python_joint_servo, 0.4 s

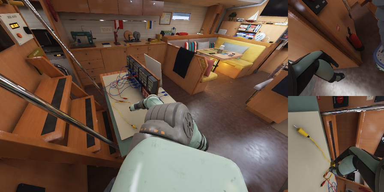R joints -36 20 40 128 77 -64 -62, 234 -512 943, 39 -54 -74, 81 59 -1, 2, tips 13 29 104, 13 49 106, 6 38 53. L joints -27 31 -25 73 5 2 18, 130 339 590, 0 0 -100, -99 17 0, 13, tips 13 -22 105, 13 -57 105, 5 -37 62. Torso joints 333. Base. Head -72 40. Camera 38 -80 1472, 20 -73 -66, -95 -30 4
right.servo_j([-0.623, 0.353, 0.695, 2.237, 1.349, -1.122, -1.076])
right.gripper.move(0.002)
right.move_thumb(0.013, 0.029, 0.104)
right.move_index(0.013, 0.049, 0.106)
right.move_middle(0.006, 0.038, 0.053)
left.servo_j([-0.471, 0.541, -0.431, 1.278, 0.088, 0.042, 0.316])
left.gripper.move(0.013)
left.move_thumb(0.013, -0.022, 0.105)
left.move_index(0.013, -0.057, 0.105)
left.move_middle(0.005, -0.037, 0.062)
torso.move(0.333)
base.move(0.000, 0.000, 0.000)
head.move(-1.264, 0.703)

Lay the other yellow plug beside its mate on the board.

right.servo_j([-0.741, 0.435, 0.710, 2.085, 1.927, -1.257, -1.653])
right.gripper.move(0.000)
right.move_thumb(0.014, 0.041, 0.100)
right.move_index(0.015, 0.037, 0.102)
right.move_middle(0.006, 0.037, 0.053)
left.servo_j([-0.474, 0.543, -0.430, 1.285, 0.089, 0.037, 0.317])
left.move_thumb(0.013, -0.021, 0.105)
left.move_middle(0.005, -0.037, 0.063)
torso.move(0.332)
